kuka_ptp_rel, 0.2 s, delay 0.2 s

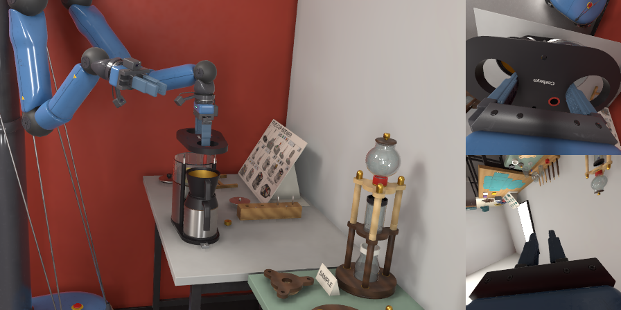R joints 30 -1 138 0 -59 0, 501 -463 549, 85 -49 -20, 50 87 0, 23. L joints -28 39 67 0 -106 46, 583 -51 323, 1 0 -100, -32 95 -1, 89. Torso joints 845. Base. Camera 746 -1816 781, -3 96 -28, 100 5 7

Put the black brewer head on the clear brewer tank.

R: PTP_REL {A1 0.47, A2 -0.42, A3 0.75, A4 0.57, A5 -0.15, A6 -0.29}
L: PTP_REL {A1 -0.20, A2 -0.67, A3 1.62, A4 -0.10, A5 -0.76, A6 0.18}
L: GRIP(79.9)
SET_base({forward 1.8, left -0.1, turn_left 0.01})
